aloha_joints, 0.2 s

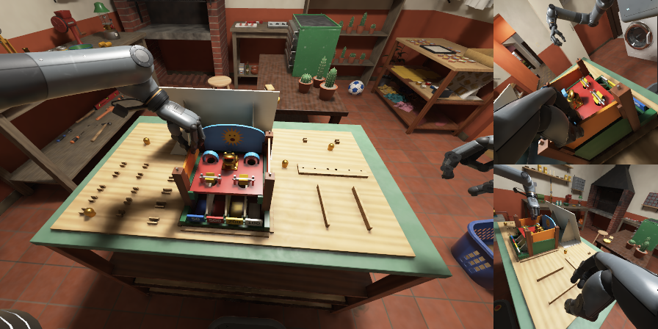R joints -8 65 45 112 111 -100 -3, 396 -429 242, -20 36 -91, 87 49 0, 30, tips 17 23 123, 26 70 124, 6 70 124, -13 40 67. L joints 98 77 -94 96 145 -65 -66, 544 191 177, -6 -4 -100, 4 100 -4, 0, tips 17 -38 124, 24 -54 125, 6 -54 124, -14 -43 57. Torso joints 625. Base. Head 3 46. Camera 131 4 541, 70 3 -72, 5 -100 0
[1.706, 1.344, -1.639, 1.682, 2.537, -1.142, -1.155, 0.00, 0.017, -0.038, 0.124, 0.024, -0.054, 0.125, 0.006, -0.054, 0.124, -0.014, -0.043, 0.057, -0.146, 1.134, 0.779, 1.952, 1.932, -1.751, -0.046, 0.31, 0.017, 0.023, 0.123, 0.026, 0.070, 0.124, 0.006, 0.070, 0.124, -0.013, 0.040, 0.067, 0.625, 0.000, 0.000, 0.000, 0.050, 0.800]

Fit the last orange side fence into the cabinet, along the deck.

[1.700, 1.342, -1.639, 1.683, 2.533, -1.136, -1.158, 0.00, 0.023, -0.067, 0.110, 0.023, -0.036, 0.118, 0.006, -0.043, 0.118, -0.013, -0.042, 0.057, -0.146, 1.134, 0.778, 1.951, 1.931, -1.751, -0.046, 0.31, 0.017, 0.023, 0.123, 0.025, 0.070, 0.124, 0.006, 0.070, 0.124, -0.013, 0.040, 0.067, 0.625, 0.000, 0.000, 0.000, 0.048, 0.800]
